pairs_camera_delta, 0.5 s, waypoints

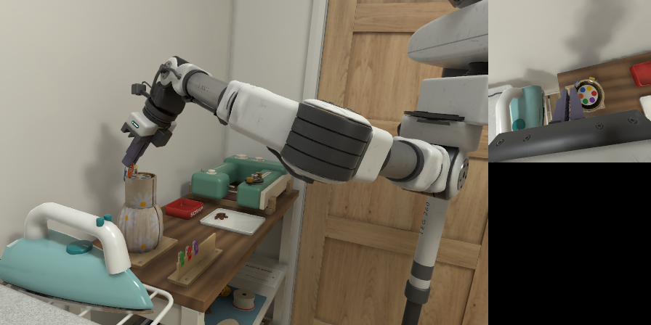R -253 -6 733, -58 73 36, 37 -16 92, 4. Camera 401, 7 -97 -21

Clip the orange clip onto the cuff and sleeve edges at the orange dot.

position x=-1 y=+13 z=+3 grip=-1
